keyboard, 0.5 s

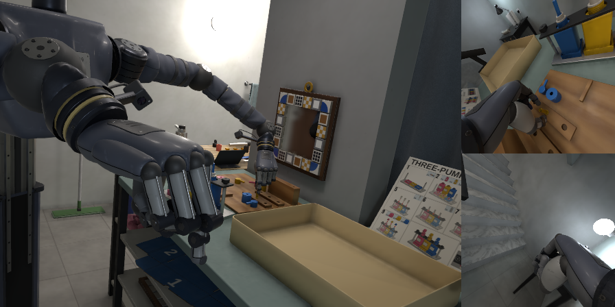R -12 161 302, 38 90 -19, 80 -43 -43, 0, tips 21 44 80, 18 47 124, 6 44 75, -10 40 66, -22 39 60. L 148 401 1264, 0 100 0, -5 0 100, 13, tips 15 -27 124, 15 -67 126, 6 -43 74, -10 -40 66, -22 -39 60. Base. Camera 456, 3 22 97, 99 -12 0

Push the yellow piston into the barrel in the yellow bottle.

L> f19 x1 index 0 1 -1
